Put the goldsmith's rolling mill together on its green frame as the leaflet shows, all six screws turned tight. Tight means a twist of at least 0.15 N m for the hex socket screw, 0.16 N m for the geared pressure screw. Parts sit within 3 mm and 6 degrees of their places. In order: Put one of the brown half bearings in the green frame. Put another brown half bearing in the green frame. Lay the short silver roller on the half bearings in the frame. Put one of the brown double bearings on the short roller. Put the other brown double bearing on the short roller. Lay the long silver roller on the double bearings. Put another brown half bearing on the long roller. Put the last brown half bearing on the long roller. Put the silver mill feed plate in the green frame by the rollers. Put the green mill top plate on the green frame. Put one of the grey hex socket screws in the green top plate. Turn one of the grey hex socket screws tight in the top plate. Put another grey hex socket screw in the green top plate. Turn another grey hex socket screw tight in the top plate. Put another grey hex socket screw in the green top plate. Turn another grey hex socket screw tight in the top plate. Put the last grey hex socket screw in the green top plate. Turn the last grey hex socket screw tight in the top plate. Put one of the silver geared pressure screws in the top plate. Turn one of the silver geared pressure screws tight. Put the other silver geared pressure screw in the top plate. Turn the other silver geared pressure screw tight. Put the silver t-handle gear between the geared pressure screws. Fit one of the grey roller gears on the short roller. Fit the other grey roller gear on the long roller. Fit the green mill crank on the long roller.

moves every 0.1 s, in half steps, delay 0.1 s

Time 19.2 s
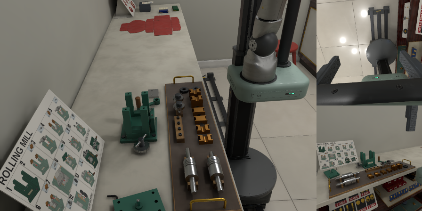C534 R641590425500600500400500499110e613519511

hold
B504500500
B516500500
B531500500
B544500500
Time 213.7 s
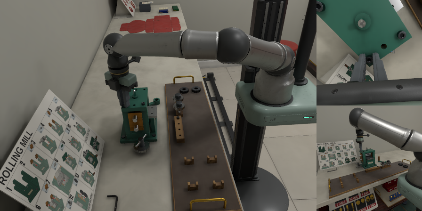C534 R461636455500600500576500435012e545573424

R500498500500602500500
R500498500500564500500
hold
hold
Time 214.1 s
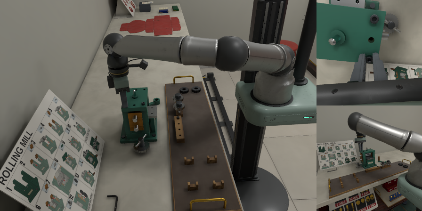C534 R461636455500600500520500402012e545577422

hold
R500498500500500500510
R500498500500500500507
hold
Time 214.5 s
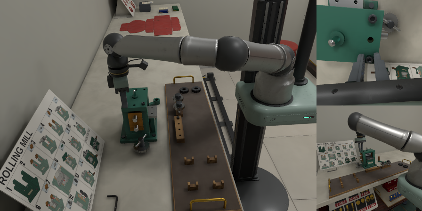C534 R461636455500600500517500401022e545577422

hold
R501500501500476500500
R501500501500432500500e503490503
R500500500500400500500
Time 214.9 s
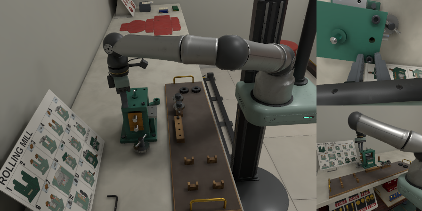C534 R461636455500600500531500405019e545576422

R499502499500392500500
R500500500499390501500e504476513
R501500501500390500500
R500500500500390500500
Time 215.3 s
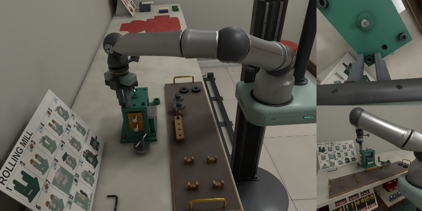C534 R461636455500600500591500458019e546572424

R499498501500390500500e503474517
R500498500500390500500
R501500499500390500500
R500500500499392501500e501478518
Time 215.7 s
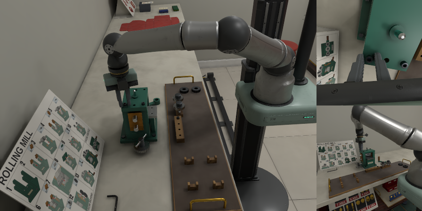C534 R461636455500600500592500539019e546566428

R499500501499392501500
R500500500500390500500
R500498500500390500500
R500500500500390500500e501480521
